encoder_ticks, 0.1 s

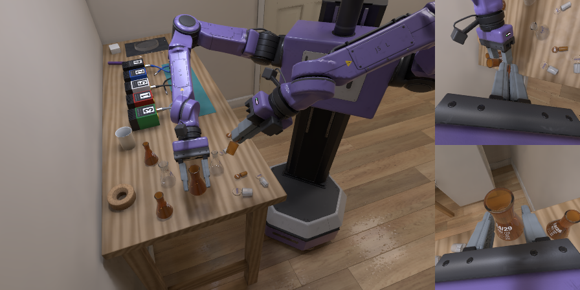R joints 129 61 39 106 108 16 -13, 626 -231 105, 67 50 -55, 60 -80 0, 47. L joints 142 -1 46 79 15 -44 73, 536 -149 236, 19 -65 -73, -47 60 -65, 6. Torso joints 630. Camera 958 33 647, -63 -36 -69, -45 89 -6
3511,2740,2492,3250,3274,2226,1900,47,3662,2035,2567,2949,2213,1552,2882,6,630

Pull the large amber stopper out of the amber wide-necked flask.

3458,2729,2499,3227,3281,2183,1895,38,3629,2067,2604,2969,2115,1567,2660,0,630
